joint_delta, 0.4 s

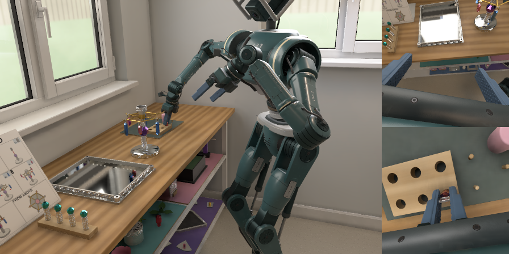R joints 48 86 -85 104 -126 49 80, 362 -509 45, 23 -21 -95, -69 -72 -1, 15. L joints 28 52 -3 144 -109 91 -1, 388 194 356, 59 -43 -68, -76 -60 -27, 110. Torso joints 433. Base. Camera 792 1293 660, -29 -90 -33, -95 31 -3

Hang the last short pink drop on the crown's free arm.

R511521514523518520483485 L499500502501501500500500
